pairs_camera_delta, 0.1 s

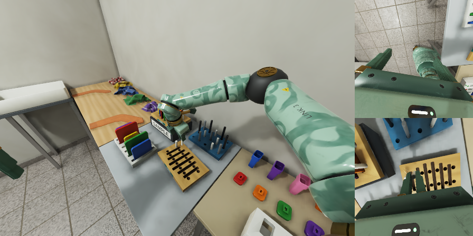R 23 95 578, 25 68 69, 58 46 -67, 11. L -410 131 240, 0 82 57, 93 -21 31, 110. Base. Head -22 35. Camera 529, 0 -82 -58

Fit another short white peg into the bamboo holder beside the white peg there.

R: position x=-12 y=+19 z=+9 rotation rx=+0.0 ry=+0.4 rz=+1.0 grip=-11 | L: position x=+1 y=+0 z=+0 | base forward=+0 left=+0 turn_left=+0.0 | head pan=-0.1 tilt=+0.0
